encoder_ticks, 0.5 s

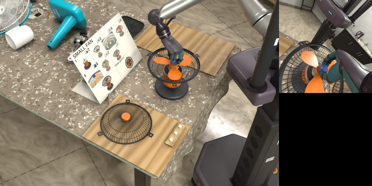R joints -16 69 56 78 148 -89 45, 334 334 208, 0 0 -100, -87 -49 0, 23, tips 15 25 124, 23 62 125, 6 63 125, -10 43 56, -22 42 51. Torso joints 790. Base. Camera -839 946 1391, 64 -23 -74, -35 -94 -1
1864,2834,2689,2940,3735,1032,2558,23,15,25,124,23,62,125,6,63,125,-10,43,56,-22,42,51,790,0,0,2048

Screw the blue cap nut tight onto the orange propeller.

1871,2842,2699,2937,3729,1032,2567,9,15,27,124,23,60,125,6,62,125,-10,43,56,-21,42,51,790,0,0,2048
